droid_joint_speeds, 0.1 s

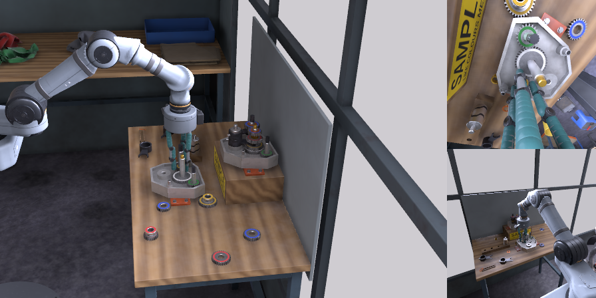R joints 17 -16 47 76 -18 66 2, 658 -52 61, 0 0 -100, -37 -93 0, 31. Torso joints 760. Base. Camera 519 -1633 1020, 15 86 -49, 99 -16 2

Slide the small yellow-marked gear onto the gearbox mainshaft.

[0.00, 0.00, 0.00, 0.00, 0.00, 0.00, 0.00, 0.67, 0.000, 0.000, 0.000, 0.00]
